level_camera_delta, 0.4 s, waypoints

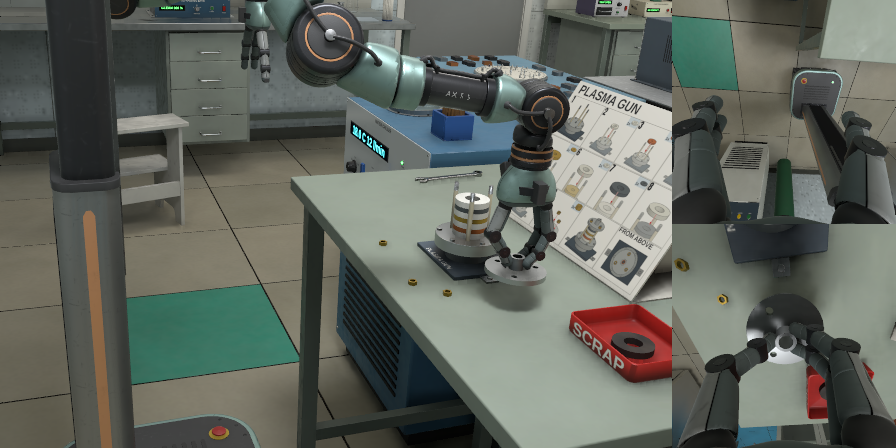R 298 477 1090, 0 100 0, 97 0 26, 12, tips 0 -15 145, 12 13 147, -12 13 147. L -160 329 1728, 0 100 0, 33 0 -94, 126, tips 0 75 145, 12 -74 147, -12 -74 147. Base. Camera 554, 2 37 93, 100 -4 0

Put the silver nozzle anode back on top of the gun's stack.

R496417514500500500488t500526487i500480491m500481491 L499500500 B500500500
